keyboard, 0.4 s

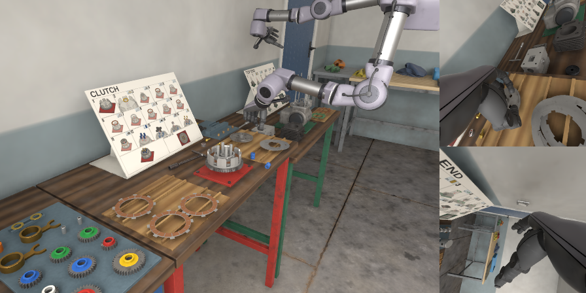R 335 153 1817, 86 45 25, -20 -16 97, 96, tips 15 -12 123, 26 105 124, 5 106 125, -16 106 122, -40 102 103. L 159 428 1161, -2 100 1, 31 2 -95, 14, tips 15 -26 108, 23 -67 110, 5 -43 74, -11 -40 66, -27 -37 59. Base. Camera 492, 1 40 92, 100 -2 0

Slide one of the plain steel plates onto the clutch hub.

L> d39 f22 s17 k1 q5 l1
